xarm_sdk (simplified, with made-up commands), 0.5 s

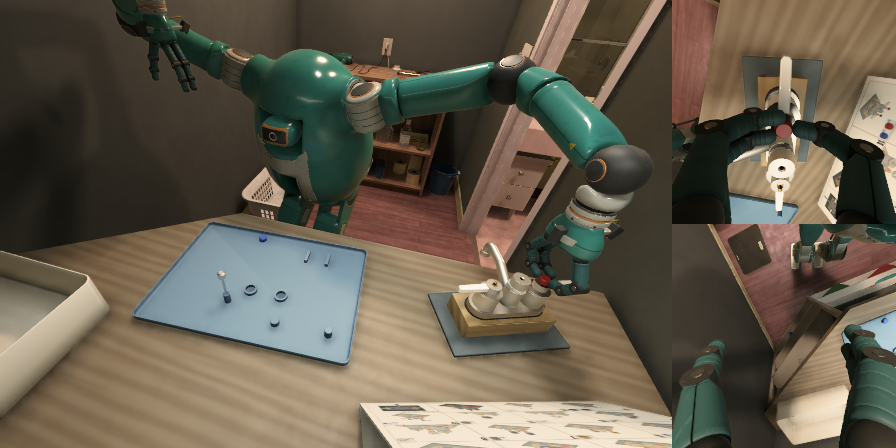R 291 -241 310, 0 1 -100, 0 100 1, 126, tips 0 -75 146, 12 74 147, -12 74 147. L 231 745 127, 0 6 -100, 77 64 4, 11, tips 0 17 130, 12 -7 130, -12 -15 131. Base. Camera 783 593 545, -67 -39 -63, -55 83 7
right.set_servo_cartesian([291.0, -241.0, 309.8, 179.3, -0.1, 179.9])
right.set_gripper_position(850)
right.move_thumb(0.0, -74.9, 145.6)
right.move_index(11.5, 73.6, 146.7)
right.move_middle(-11.5, 73.6, 146.7)
left.set_servo_cartesian([231.1, 745.2, 126.7, 177.9, -2.6, 129.6])
left.set_gripper_position(72)
left.move_thumb(0.0, 16.9, 129.7)
left.move_index(11.5, -6.8, 130.2)
left.move_middle(-11.5, -14.9, 130.7)
base.move(0.0, 0.0, 0.0)

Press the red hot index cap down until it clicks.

right.set_servo_cartesian([290.9, -241.0, 309.7, 179.3, -0.1, 179.9])
left.set_servo_cartesian([231.2, 745.1, 126.5, 177.9, -2.6, 129.6])
left.set_gripper_position(155)
left.move_thumb(0.0, 20.9, 129.7)
left.move_index(11.5, -19.5, 130.1)
left.move_middle(-11.5, -19.0, 130.6)
